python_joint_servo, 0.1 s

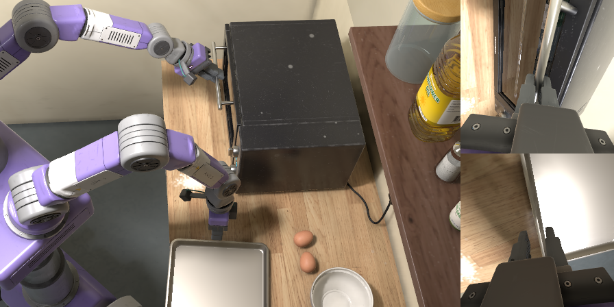R joints 27 30 -16 109 -29 33 36, 321 -466 75, -11 -9 -99, -78 -60 15, 26. L joints -36 60 -9 71 5 16 68, 617 -206 237, 52 -48 -71, 50 -50 71, 12. Torso joints 359. Camera -217 -840 1545, 43 29 -85, 64 -77 6
right.servo_j([0.477, 0.529, -0.284, 1.904, -0.499, 0.580, 0.625])
right.gripper.move(0.026)
left.servo_j([-0.621, 1.042, -0.158, 1.232, 0.090, 0.288, 1.195])
left.gripper.move(0.012)
torso.move(0.359)

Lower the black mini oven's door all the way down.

right.servo_j([0.468, 0.517, -0.291, 1.923, -0.507, 0.571, 0.636])
left.servo_j([-0.578, 0.956, -0.104, 1.425, 0.086, 0.129, 1.150])
left.gripper.move(0.000)
